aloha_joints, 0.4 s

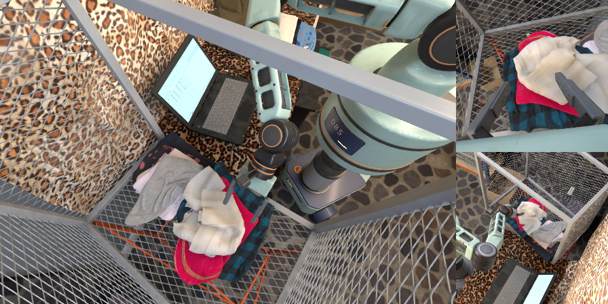R joints 58 86 62 129 25 -40 74, 552 78 912, 62 38 -68, 53 -85 0, 80. Torso joints 254. Camera 604 173 1510, -14 -41 -90, -91 42 -4
[1.008, 1.503, 1.090, 2.254, 0.432, -0.690, 1.293, 1.00, 0.254]

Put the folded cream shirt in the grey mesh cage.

[1.250, 1.355, 1.070, 2.363, 0.451, -0.511, 1.242, 1.00, 0.253]
